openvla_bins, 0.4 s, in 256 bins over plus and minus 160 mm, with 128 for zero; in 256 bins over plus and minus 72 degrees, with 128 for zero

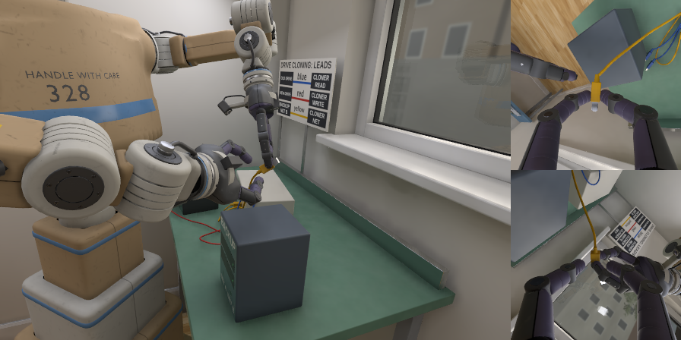R -7 0 513, 44 -5 90, -45 -88 17, 27, tips 0 -22 146, 0 22 146. L 26 -17 556, 12 98 -14, 14 12 98, 7, tips 0 12 145, 0 -12 146. Base. Camera 446, 4 -94 -33

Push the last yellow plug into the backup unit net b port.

140 127 152 132 135 124 55 128 128 128 128 128 128 128 128 128 128 128 128 0 128 128 128 128 128 128 128 128 128
